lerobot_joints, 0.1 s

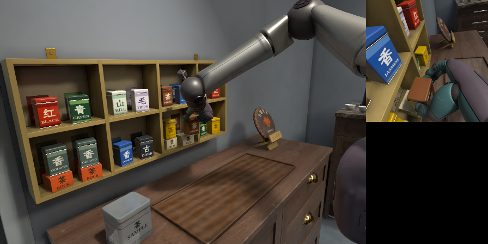R joints 39 64 58 93 60 -79 -1, 679 -143 1058, 72 -13 -68, -18 -98 0, 47, tips 15 16 124, 24 78 125, 7 79 125, -10 42 56, -22 42 51. Torso joints 797. Base. Camera 99 472 1241, 70 -68 -22, -70 -71 -4
{"j1.pos": 38.6, "j2.pos": 64.2, "j3.pos": 58.3, "j4.pos": 93.4, "j5.pos": 59.8, "j6.pos": -78.7, "j7.pos": -0.8, "grip.pos": 49, "thumb_x.pos": 15.0, "thumb_y.pos": 16.2, "thumb_z.pos": 124.2, "index_x.pos": 23.7, "index_y.pos": 78.0, "index_z.pos": 125.2, "middle_x.pos": 6.5, "middle_y.pos": 78.6, "middle_z.pos": 125.5, "ring_x.pos": -9.9, "ring_y.pos": 41.9, "ring_z.pos": 56.1, "little_x.pos": -21.9, "little_y.pos": 41.9, "little_z.pos": 51.0, "t1.pos": 797.1, "forward.pos": 0.0, "left.pos": 0.0, "turn_left.pos": 0.0}

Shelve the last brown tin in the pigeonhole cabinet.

{"j1.pos": 35.6, "j2.pos": 67.1, "j3.pos": 57.0, "j4.pos": 85.1, "j5.pos": 59.9, "j6.pos": -76.8, "j7.pos": -4.5, "grip.pos": 34, "thumb_x.pos": 16.0, "thumb_y.pos": 32.1, "thumb_z.pos": 121.4, "index_x.pos": 22.9, "index_y.pos": 70.0, "index_z.pos": 124.3, "middle_x.pos": 6.4, "middle_y.pos": 70.7, "middle_z.pos": 124.0, "ring_x.pos": -10.4, "ring_y.pos": 41.4, "ring_z.pos": 56.8, "little_x.pos": -21.6, "little_y.pos": 42.0, "little_z.pos": 50.8, "t1.pos": 797.1, "forward.pos": 0.0, "left.pos": -0.1, "turn_left.pos": 0.0}
